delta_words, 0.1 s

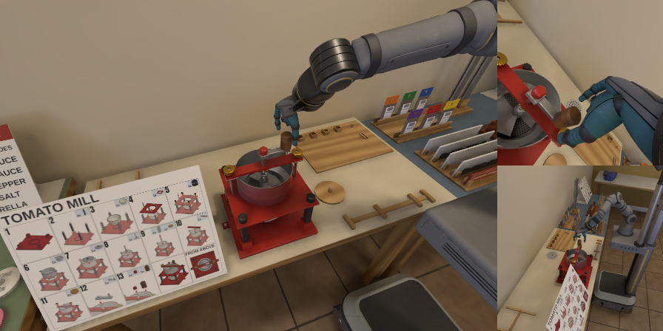R 71 334 467, 1 100 0, -42 1 91, 41, tips 12 3 105, 13 76 106, 6 36 60. Base. Camera 1409, -4 68 73, 100 6 0

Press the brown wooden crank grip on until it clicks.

R near 1 tipaway 4 tipleft 2 open 1t500500500i500501500m500500502 B500500500
